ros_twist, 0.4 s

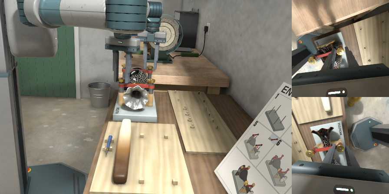R 383 -255 939, 0 0 -100, -84 55 0, 37. L 553 -79 950, 0 0 -100, 91 -42 0, 37. Base. Camera 180 -1302 1237, 27 91 -33, 96 -26 5

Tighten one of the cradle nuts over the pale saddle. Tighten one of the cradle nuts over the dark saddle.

right_twist: {linear: {x: 0.000, y: 0.000, z: 0.000}, angular: {x: 0.01, y: 0.01, z: 0.13}}
right_gripper: {position: 0.000}
left_twist: {linear: {x: -0.001, y: 0.000, z: 0.001}, angular: {x: 0.00, y: -0.02, z: 0.12}}
left_gripper: {position: 0.000}
cmd_vel: {linear: {x: 0.000, y: 0.000}, angular: {z: 0.000}}
